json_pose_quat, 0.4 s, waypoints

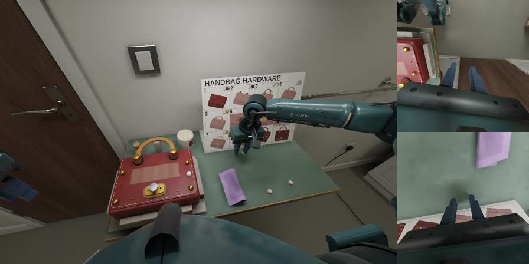R 431 -245 44, 0 0 -100, -1 100 0, 29. L 306 350 173, 0 1 -100, 16 99 1, 30. Base. Head -10 43. Camera 111 -15 481, 72 -13 -68, -18 -98 0
{"right": {"position": [0.431, -0.245, 0.044], "rotation": [0.002, 0.004, -1.000, -0.001], "gripper": 0.029}, "left": {"position": [0.306, 0.350, 0.173], "rotation": [0.001, 0.081, 0.997, 0.004], "gripper": 0.030}, "base": [0.000, 0.000, 0.000], "head": [-0.176, 0.751]}

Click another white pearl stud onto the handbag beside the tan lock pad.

{"right": {"position": [0.444, -0.273, 0.035], "rotation": [0.002, 0.005, -1.000, 0.003]}}
